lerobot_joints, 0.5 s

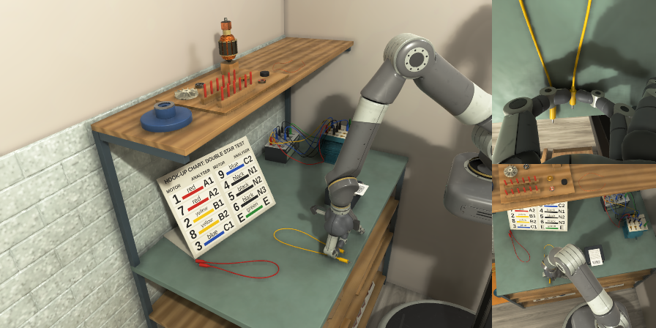R joints -29 44 4 119 -21 22 139, 437 232 4, 0 -4 -100, -13 -99 4, 7, tips 0 -17 158, 30 125 157, 0 13 161, -30 121 160. Torso joints 849. Base. Camera 160 1200 910, 47 -73 -49, -86 -51 -6
{"j1.pos": -29.0, "j2.pos": 44.2, "j3.pos": 4.3, "j4.pos": 119.0, "j5.pos": -20.8, "j6.pos": 22.1, "j7.pos": 138.6, "grip.pos": 4, "thumb_x.pos": 0.0, "thumb_y.pos": -17.3, "thumb_z.pos": 157.5, "index_x.pos": 30.3, "index_y.pos": 124.8, "index_z.pos": 156.9, "middle_x.pos": 0.0, "middle_y.pos": 12.6, "middle_z.pos": 160.6, "ring_x.pos": -30.3, "ring_y.pos": 121.1, "ring_z.pos": 160.2, "t1.pos": 849.0, "forward.pos": 0.0, "left.pos": 0.0, "turn_left.pos": 0.0}

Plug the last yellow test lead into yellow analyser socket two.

{"j1.pos": -29.1, "j2.pos": 44.4, "j3.pos": 4.2, "j4.pos": 118.9, "j5.pos": -20.9, "j6.pos": 22.1, "j7.pos": 138.6, "grip.pos": 0, "thumb_x.pos": 0.0, "thumb_y.pos": -1.5, "thumb_z.pos": 148.1, "index_x.pos": 30.3, "index_y.pos": 113.5, "index_z.pos": 165.8, "middle_x.pos": 0.0, "middle_y.pos": -13.9, "middle_z.pos": 142.6, "ring_x.pos": -30.3, "ring_y.pos": 111.3, "ring_z.pos": 167.4, "t1.pos": 849.0, "forward.pos": 0.0, "left.pos": 0.0, "turn_left.pos": 0.0}
